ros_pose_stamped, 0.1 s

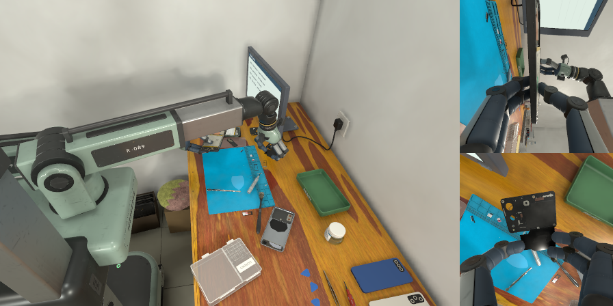R 242 -773 129, 8 -18 -98, -82 -58 4, 35, tips 0 -25 129, 12 30 131, -12 23 129. L 343 -549 126, -34 -94 0, 0 0 100, 1, tips 0 9 144, 12 -10 146, -12 -9 146. Camera -467 -507 796, 74 -11 -67, -15 -99 0
right_pose: {position: {x: 0.2422, y: -0.7726, z: 0.1286}, orientation: {x: 0.885, y: -0.455, z: 0.075, w: 0.063}}
right_gripper: {position: 0.0346}
right_thumb: {thumb_x: 0.0000, thumb_y: -0.0255, thumb_z: 0.1293}
right_index: {index_x: 0.0115, index_y: 0.0296, index_z: 0.1311}
right_middle: {middle_x: -0.0115, middle_y: 0.0228, middle_z: 0.1294}
left_pose: {position: {x: 0.3427, y: -0.5490, z: 0.1259}, orientation: {x: 0.698, y: -0.122, z: -0.123, w: 0.695}}
left_gripper: {position: 0.0006}
left_thumb: {thumb_x: 0.0000, thumb_y: 0.0085, thumb_z: 0.1441}
left_index: {index_x: 0.0115, index_y: -0.0098, index_z: 0.1463}
left_middle: {middle_x: -0.0115, middle_y: -0.0085, middle_z: 0.1461}

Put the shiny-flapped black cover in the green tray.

right_pose: {position: {x: 0.2013, y: -0.8280, z: 0.1161}, orientation: {x: 0.841, y: -0.526, z: 0.094, w: 0.088}}
right_gripper: {position: 0.0191}
right_thumb: {thumb_x: 0.0000, thumb_y: -0.0221, thumb_z: 0.1276}
right_index: {index_x: 0.0115, index_y: 0.0227, index_z: 0.1290}
right_middle: {middle_x: -0.0115, middle_y: 0.0224, middle_z: 0.1297}
left_pose: {position: {x: 0.3428, y: -0.5491, z: 0.1260}, orientation: {x: 0.697, y: -0.122, z: -0.123, w: 0.696}}
left_gripper: {position: 0.0000}
left_thumb: {thumb_x: 0.0000, thumb_y: -0.0227, thumb_z: 0.1235}
left_index: {index_x: 0.0115, index_y: 0.0217, index_z: 0.1266}
left_middle: {middle_x: -0.0115, middle_y: 0.0203, middle_z: 0.1287}
